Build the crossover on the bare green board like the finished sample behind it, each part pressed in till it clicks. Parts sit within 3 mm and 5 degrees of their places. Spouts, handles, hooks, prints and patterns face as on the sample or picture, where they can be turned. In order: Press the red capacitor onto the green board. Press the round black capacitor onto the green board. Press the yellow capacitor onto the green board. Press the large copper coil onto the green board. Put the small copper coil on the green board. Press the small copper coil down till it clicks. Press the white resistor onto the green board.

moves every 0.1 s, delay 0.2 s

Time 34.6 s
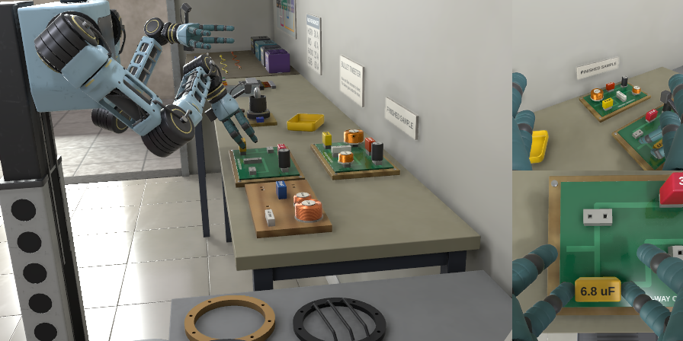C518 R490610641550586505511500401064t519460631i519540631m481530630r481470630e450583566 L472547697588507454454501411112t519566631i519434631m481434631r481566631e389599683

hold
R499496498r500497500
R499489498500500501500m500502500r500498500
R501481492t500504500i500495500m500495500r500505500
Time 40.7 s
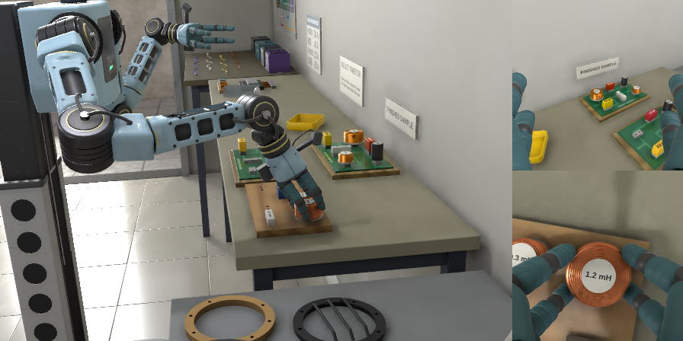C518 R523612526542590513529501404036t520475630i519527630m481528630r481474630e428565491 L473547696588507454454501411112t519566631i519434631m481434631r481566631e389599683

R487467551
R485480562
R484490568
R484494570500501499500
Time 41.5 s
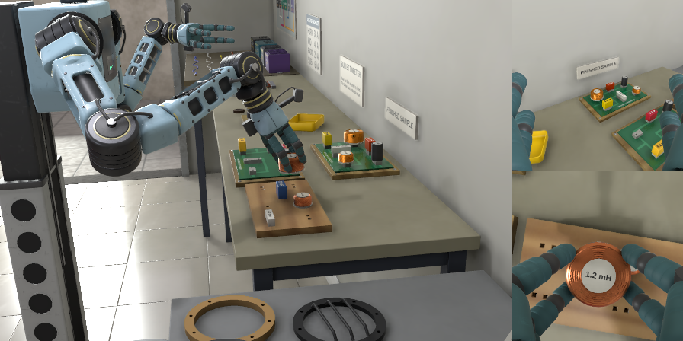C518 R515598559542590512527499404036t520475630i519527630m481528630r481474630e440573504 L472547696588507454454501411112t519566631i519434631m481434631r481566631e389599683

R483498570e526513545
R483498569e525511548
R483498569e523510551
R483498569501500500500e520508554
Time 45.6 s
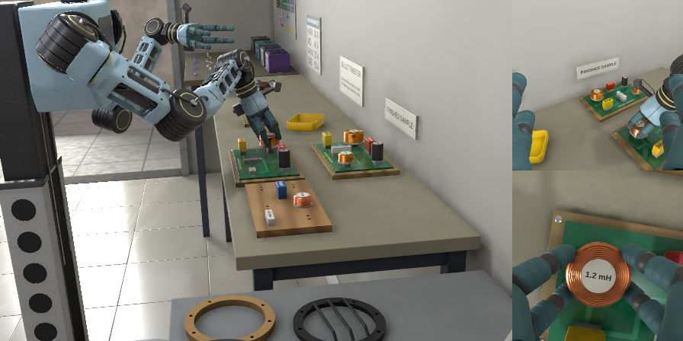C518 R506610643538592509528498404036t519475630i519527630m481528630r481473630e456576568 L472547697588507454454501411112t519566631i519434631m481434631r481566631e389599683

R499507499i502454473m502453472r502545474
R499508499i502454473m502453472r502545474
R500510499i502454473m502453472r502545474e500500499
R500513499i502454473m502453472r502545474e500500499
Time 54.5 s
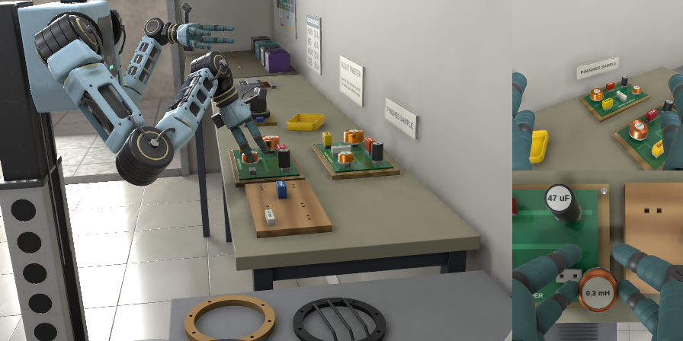C518 R495604594543590504511499401024t519480631i519520631m481524632r481476632e445586527 L472547697588507454454501411112t519566631i519434631m481434631r481566631e389599683

R494506508m500480493r500520493
Rm500479493
Rr500521493
Rm500478492r500522492
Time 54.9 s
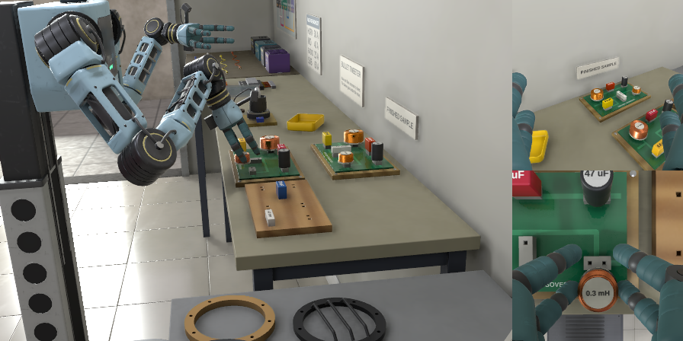C518 R492606598543590504511500401024t519480631i519520631m481524632r481476632e444587530 L472547696588507454454501411112t519566631i519434631m481434631r481566631e389599683

hold
Rm500477492r500523492
Rm500476492
R499499498m500476491r500524491
Rm500475491
Rr500525491
Rm500474490r500525490
Rr500526490
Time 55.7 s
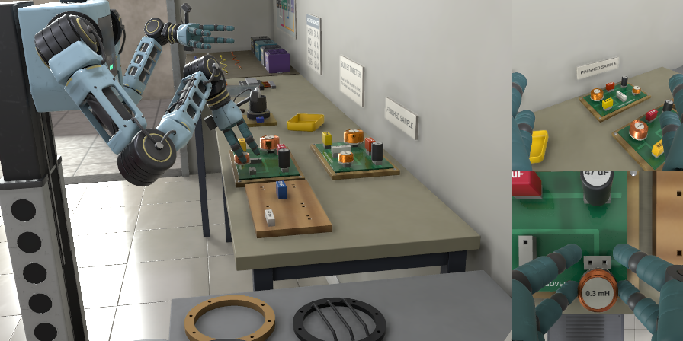C518 R492606598543590505511500401024t519480631i519520631m481524632r481476632e444587530 L472547696588507454454501411112t519566631i519434631m481434631r481566631e389599683

Rm500473490
Rm500472490r500527490
R500499499m500472489r500528489
R505500500500501501500m500471489
R511501501
R514502501m500470488r500529488
R513502501r500530488
R509501500m500469488
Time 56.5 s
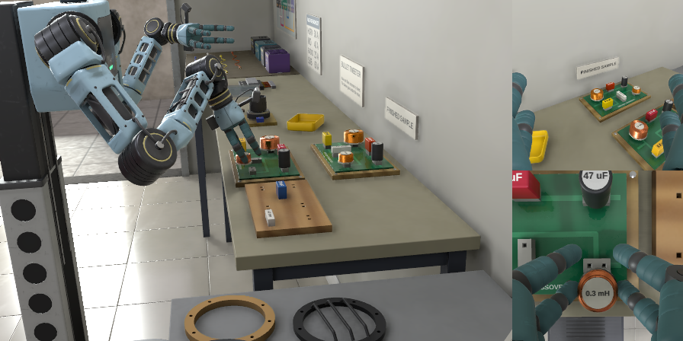C518 R494607598542591504510500401024t519480631i519520631m481524632r481476632e445587531 L472547696588507454454501411112t519566631i519434631m481434631r481566631e389599683

R506502500m500469487r500531487
R503503500
R501504500m500468486r500532486
R499505499
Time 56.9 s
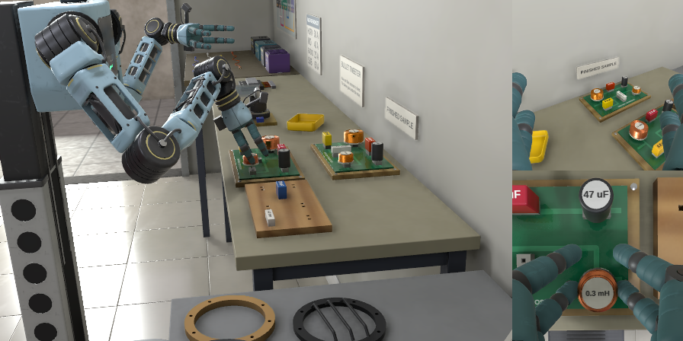C518 R498608599542591504510500401024t519480631i519520631m481524632r481476632e446587532 L472547696588507454454501411112t519566631i519434631m481434631r481566631e389599683

R499505499m500467486r500533486
R499505499r500533485
R499505499m500466485r500534485
hold
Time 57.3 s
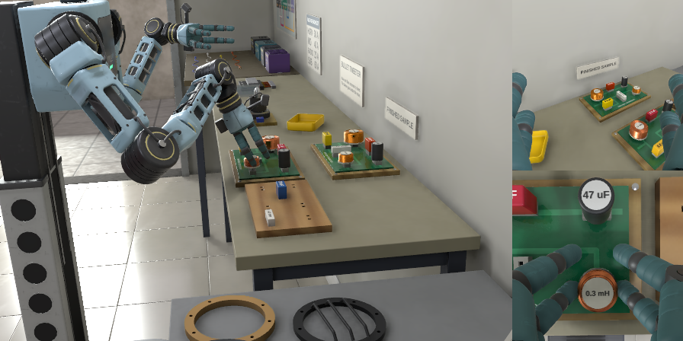C518 R498610599542591504510500401024t519480631i519520631m481524632r481476632e445587531 L472547696588507454454501411112t519566631i519434631m481434631r481566631e389599683

R499502499m500466484r500535484
Rm500465484
R499500499500501500500
Rm500464483r500536483
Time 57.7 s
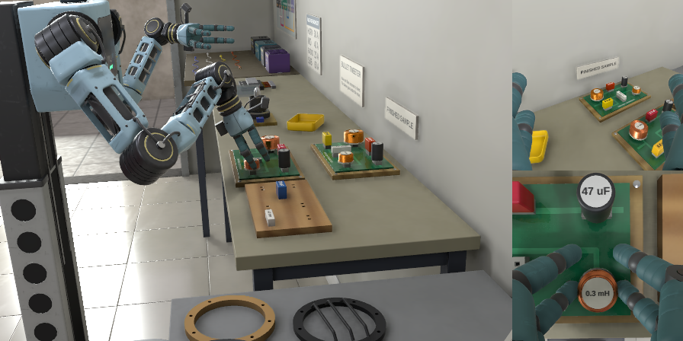C518 R498611599542591504510500401024t519480631i519520631m481523632r481476632e445587531 L472547696588507454454501411112t519566631i519434631m481434631r481566631e389599683

hold
Rr500537482
Rt500487501i500513500m500475488r500525488
R499502499t500481500i500519500m500483491r500518491
Rt500483500m500486492r500515492
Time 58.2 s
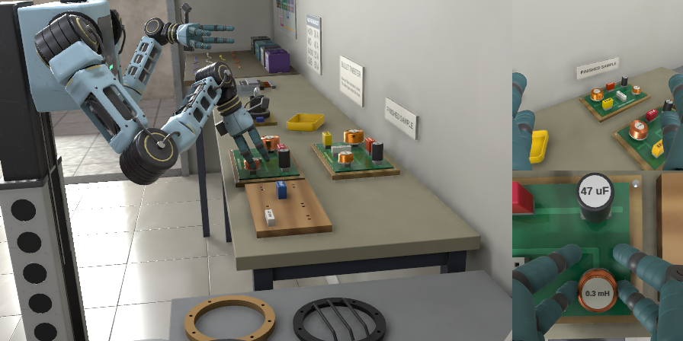C518 R498611599542591504509500400029t519477631i519522631m481524632r481476632e445587531 L472547696588507454454501411112t519566631i519434631m481434631r481566631e389599683

R499500499m500488494r500512494
R498498499m500491496r500510496
Rm500493497r500507497
Rm500496498r500505498
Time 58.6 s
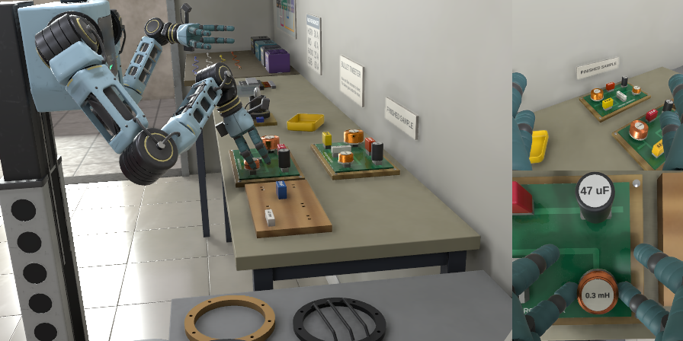C518 R498611599542591504509500400061t519461631i519539631m481524629r481475629e445587531 L472547697588507454454501411112t519566631i519434631m481434631r481566631e389599683

Rm500499499r500502499
R499498499m500501500r500499500
Rm500504501r500497501
Rm500506502r500495501
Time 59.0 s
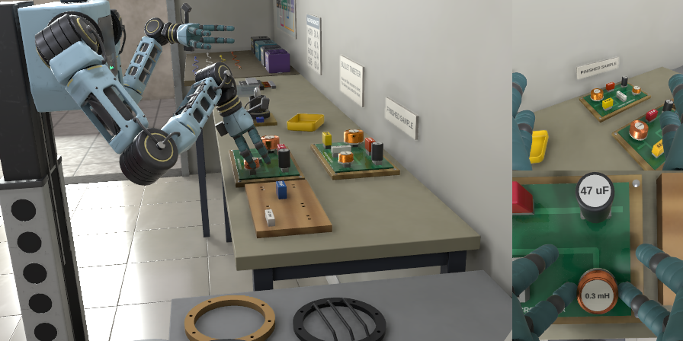C518 R498611599542591504509500400062t519461631i519539631m481526629r481474629e445587531 L472547696588507454454501411112t519566631i519434631m481434631r481566631e389599683

Rm500509502r500493501
Rm500510501r500490501
Rm500509501r500491501
R499499499r500493501
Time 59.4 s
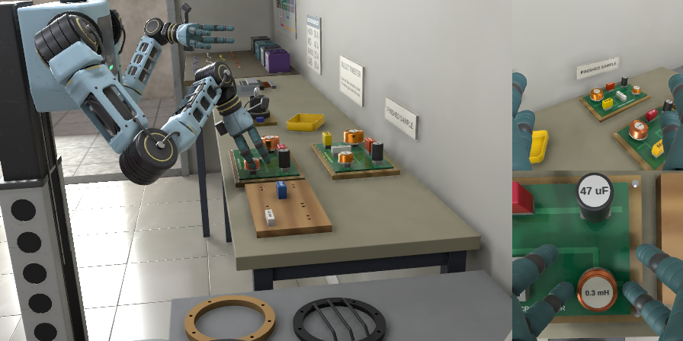C518 R498611599542591504509500400062t519461631i519539631m481534631r481467630e445587531 L472547696588507454454501411112t519566631i519434631m481434631r481566631e389599683

R499495499
R499490499e505496499
R499486500
R499484500t500506500i500494500m500494500r500506500
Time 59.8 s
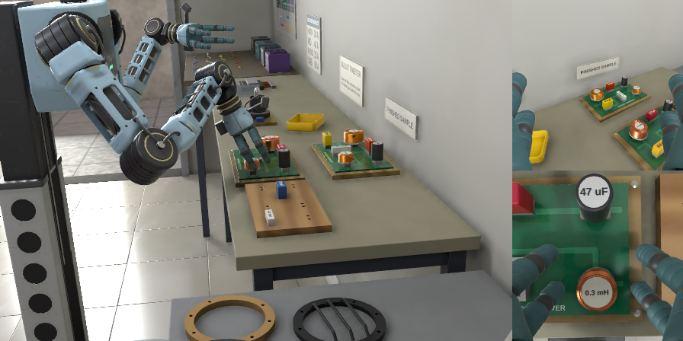C518 R498609598542591504509500400062t519461631i519539631m481539631r481461631e445587531 L472547696588507454454501411112t519566631i519434631m481434631r481566631e389599683

R499487500t500512500i500488500m500488500r500512500
Rt500512500i500488500m500488500r500512500
Rt500512500i500488500m500488500r500512500
Rt500512500i500488500m500487500r500512500
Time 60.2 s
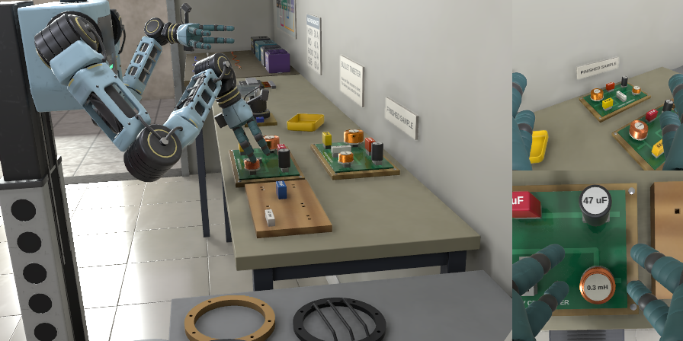C518 R498605599542591504509500400044t519470631i519531631m481531631r481469631e447586532 L472547696588507454454501411112t519566631i519434631m481434631r481566631e389599683

R499500499t500512500i500488500m500487500r500512500
Rt500503499i500494498m500494498r500506498
R499501499t500514494i500478491m500478491r500522491
R499501499t500504499i500494498m500494498r500506498
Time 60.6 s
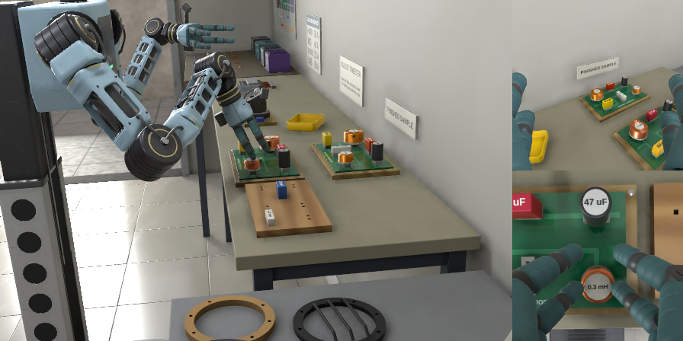C518 R498605599542591504509500400019t519483631i519518631m481518631r481482631e447586532 L472547696588507454454501411112t519566631i519434631m481434631r481566631e389599683

R499502500t500514495i500479491m500479491r500521491
R499504500t500497503i500506504m500506504r500494504
R499506500t500504499i500493498m500493498r500507498
R499508499t500493503i500509505m500507504r500492504
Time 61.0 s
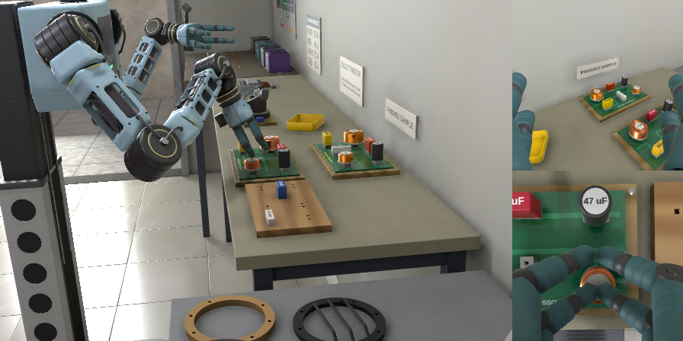C518 R498606599542591504509500400000t519491628i519505626m481506627r481493627e447586532 L472547696588507454454501411112t519566631i519434631m481434631r481566631e389599683

R500509499t500496502m500507503r500494503
R500510499
R500512499m500509504r500492504
R500514499m500511504r500490504
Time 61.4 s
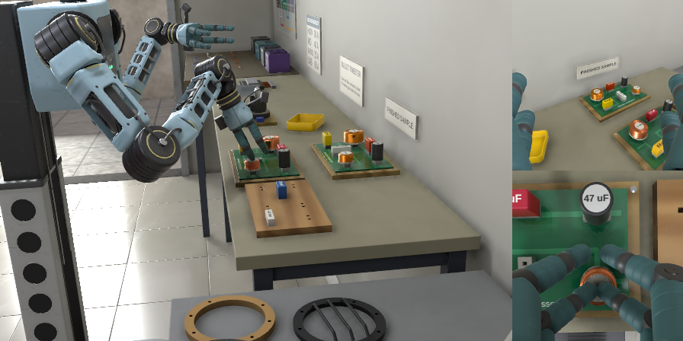C518 R498607599543590504509500400009t519486631i519512631m481507628r481492628e446586532 L472547696588507454454501411112t519566631i519434631m481434631r481566631e389599683

Rm500512504r500489504
Rm500514505r500487505
Rm500515506r500486506
Rm500516506r500484506
Rm500517507r500483507
Rm500519507r500481507
